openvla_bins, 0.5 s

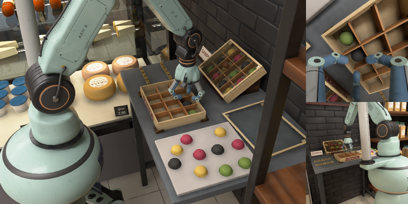R 133 -20 1144, 7 79 61, -72 -38 58, 43, tips 0 -30 132, 27 14 133, -25 13 133. Base. Camera 732, -7 -79 -61

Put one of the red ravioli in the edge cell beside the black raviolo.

122 167 70 128 128 128 81 128 128 128 127 128 128 128 129 128 128 128 128
